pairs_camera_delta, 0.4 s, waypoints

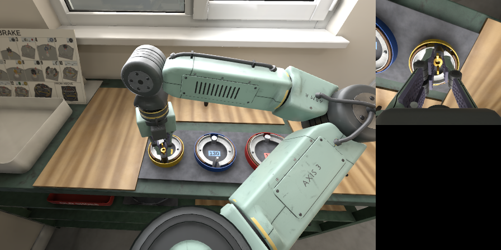R -73 67 474, 1 67 75, -97 20 -17, 13. Base. Camera 493, 0 -67 -74

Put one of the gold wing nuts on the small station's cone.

position x=+0 y=+1 z=+1 rotation rx=-0.2 ry=-0.3 rz=+0.1 grip=-13 | base forward=+0 left=+0 turn_left=+0.0
